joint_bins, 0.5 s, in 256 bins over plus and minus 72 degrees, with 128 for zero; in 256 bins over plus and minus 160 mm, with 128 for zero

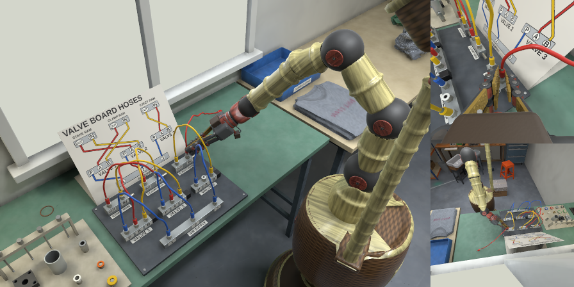R joints 5 -1 39 106 98 37 -137, 633 120 94, 58 56 -60, 71 -70 3, 12. Torso joints 70. Base. Camera 23 892 1049, 39 -61 -69, -84 -54 -1

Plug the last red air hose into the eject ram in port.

128 129 132 126 133 129 122 0 128 128 128 128
